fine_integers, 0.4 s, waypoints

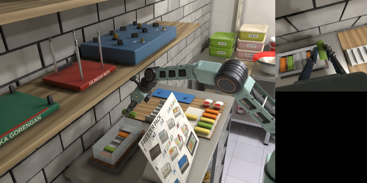R 757 -32 160, 55 -5 -84, 0 -100 7, 30. Base. Camera 169 881 825, 45 -77 -46, -87 -48 -5
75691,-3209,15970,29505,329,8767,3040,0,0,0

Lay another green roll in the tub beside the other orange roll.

73843,9434,15621,29555,472,7946,156,0,4,0
